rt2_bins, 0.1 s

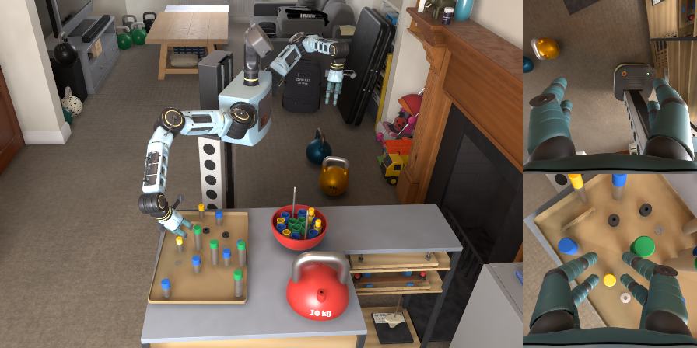R -14 -593 95, 16 48 -86, 95 -30 1, 32, tips 19 -24 131, 19 24 131, -19 24 131, -19 -25 131. L 366 271 306, 0 0 -100, 0 -100 0, 112, tips 19 66 131, 19 -66 131, -19 -66 131, -19 66 131. Base. Camera 601 -1674 1158, -24 80 -56, 95 30 2

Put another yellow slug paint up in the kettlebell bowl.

0 128 128 128 128 128 129 183 128 128 128 128 128 128 128 128 128 128 128 128 128 128 128 128 128 128 0 128 128 128 128 128 128 128 128 128 128 128 128 128 128 128
